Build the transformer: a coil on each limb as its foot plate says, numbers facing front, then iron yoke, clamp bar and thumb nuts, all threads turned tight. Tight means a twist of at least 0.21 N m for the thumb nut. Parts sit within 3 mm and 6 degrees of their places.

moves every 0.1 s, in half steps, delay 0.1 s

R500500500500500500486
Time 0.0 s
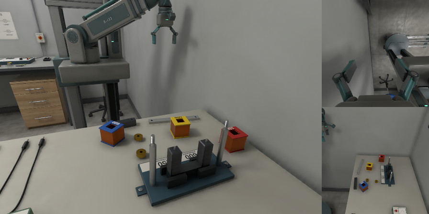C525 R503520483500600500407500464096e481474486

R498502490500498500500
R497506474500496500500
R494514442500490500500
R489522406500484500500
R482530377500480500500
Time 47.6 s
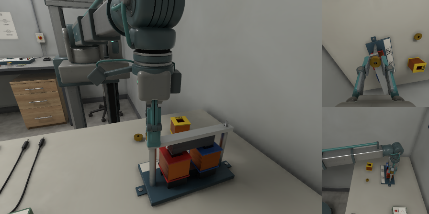C525 R496550326500600500497500600029e483496347

R500502500500632500500
R500502500500594500500
hold
hold
hold
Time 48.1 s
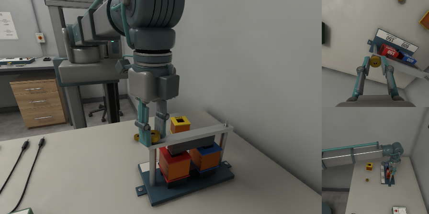C525 R496550326500600500570500571029e483496348

hold
R500502500500500500510
hold
hold
hold
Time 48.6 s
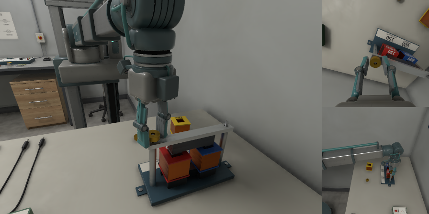C525 R496551326500600500571500570038e483496348

R500500500500494500500
R500500500500454500500
R500500500500408500500
R500500500500376500500
R500500500500364500500
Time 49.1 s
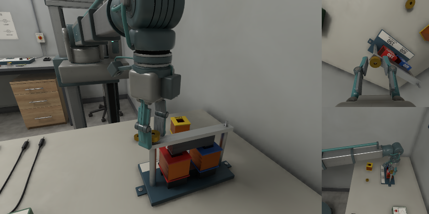C525 R496551326500600500544500590039e483496348

R500500500500360500500
R500500500500358500500
R500500500500358500500
R500498500500360500500
R500498500500360500500
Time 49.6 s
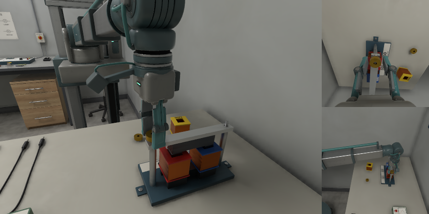C525 R496551326500600500444500583039e483496348

R500500500500360500500
R500500500500360500500
R500500500500360500500
R500500500500360500500
R500500500500358500500
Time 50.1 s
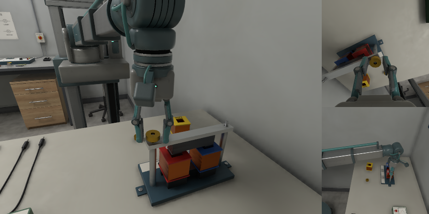C525 R496551326500600500400500492039e483496348

R500500500500358500500
R500500500500360500500
R500500500500360500500
R500500500500360500500
R500500500500360500500
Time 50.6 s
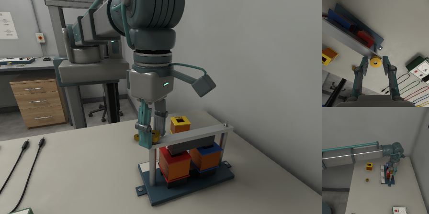C525 R496551326500600500459500409039e483496348

R500500500500360500500
R500500500500360500500
R500500500500358500500
R500500500500358500500
R500498500500366500461
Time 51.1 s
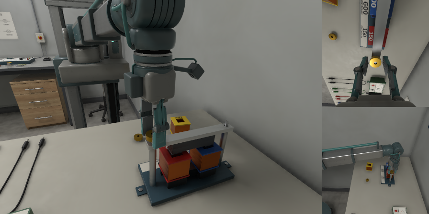C525 R496551326500600500560500420039e483496348

R500498500500406500500
hold
hold
hold
hold
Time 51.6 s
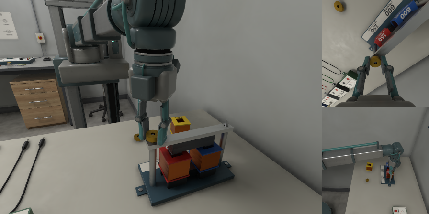C525 R496550326500600500592500460027e483496348

R500500500500508500500
R500502500500546500500
R500502500500592500500
R500502500500626500500
R500502500500638500500
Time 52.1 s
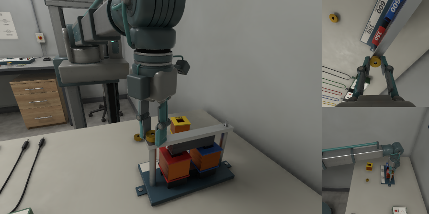C525 R496550326500600500580500440027e483496348

R500502500500640500500
R500502500500640500500
R500502500500640500500
R498502500500640500500
R498502500500640500500
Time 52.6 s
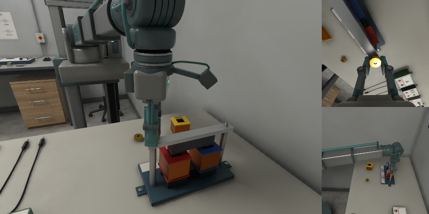C525 R496550326500600500477500403027e483496348

R500502500500642500500
R500502502500642500500
R500502502500642500500
R500502502500640500500
R500502502500640500500
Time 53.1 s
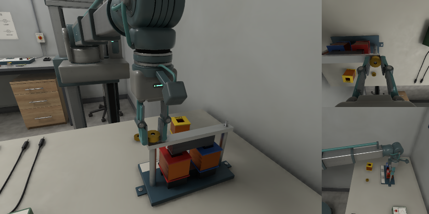C525 R496550326500600500404500473027e483496348

R500502500500640500500
R500502500500640500500
R500502500500640500500
R500502502500642500500
R500502502500642500500
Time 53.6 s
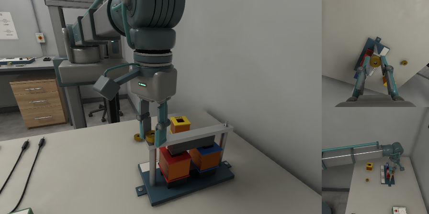C525 R496550326500600500422500562027e483496348

R500502500500642500500
R500502500500640500500
R500502500500640500500
R500502500500640500500
R500502500500634500500
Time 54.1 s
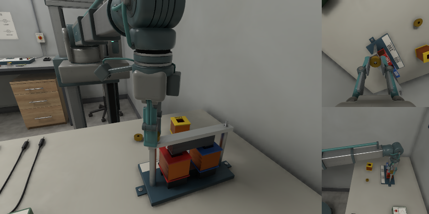C525 R496550326500600500527500596027e483496348

R500502500500594500500
R500500500500548500500
hold
hold
hold
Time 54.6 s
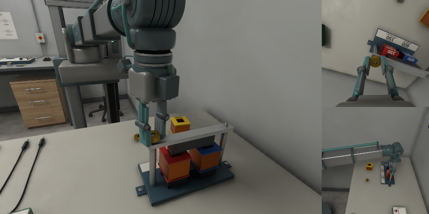C525 R496551326500600500571500570027e483496348

R500500500500500500512
hold
hold
hold
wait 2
R500500500500492500500
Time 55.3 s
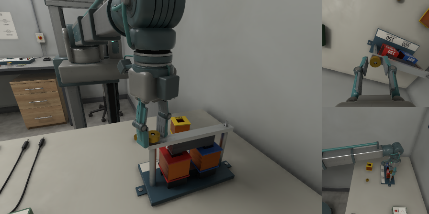C525 R496551326500600500571500570039e483496348

R500500500500454500500
R500500500500408500500
R500500500500376500500
R500500500500364500500
R500500500500362500500
